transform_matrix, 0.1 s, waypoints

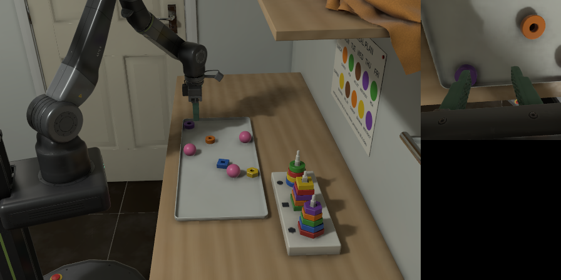R 526 194 883, 0 0 -100, -28 -96 0, 52. Base. Camera 154 -1232 1619, 25 83 -50, 95 -30 -3
matrix: 0.961 -0.275 -0.003 0.526 -0.275 -0.961 -0.003 0.194 -0.002 0.004 -1.000 0.883; gripper: 0.052
base: 0.000 0.000 0.000

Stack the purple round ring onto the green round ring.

matrix: 0.956 -0.292 0.003 0.513 -0.292 -0.956 -0.002 0.243 0.004 0.001 -1.000 0.869
base: 0.000 0.000 -0.001
